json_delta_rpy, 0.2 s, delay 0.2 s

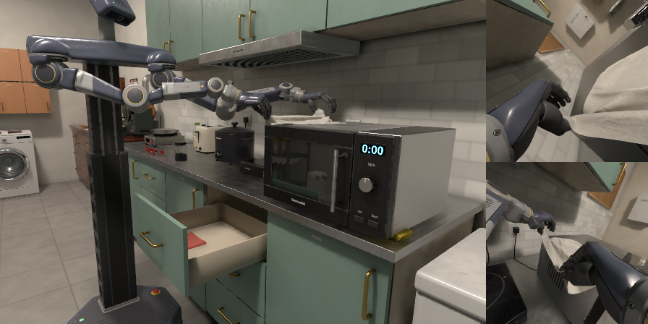R 438 507 1217, 9 61 -79, 76 47 45, 0, tips 13 43 125, 22 50 126, 4 51 127, -13 47 121, -27 49 109. L 555 752 1221, 58 22 -79, -79 -12 -61, 34, tips 16 -22 124, 21 -71 125, 4 -70 126, -13 -71 121, -28 -73 109. Camera 1411 -347 1271, -78 59 -19, 60 80 0

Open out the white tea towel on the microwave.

{"left": {"position": {"x": -3.7, "y": 3.1, "z": 20.1}, "rotation": {"roll": -0.3, "pitch": 0.4, "yaw": 0.1}, "thumb": {"thumb_x": 0.6, "thumb_y": -0.9, "thumb_z": -0.6}}}
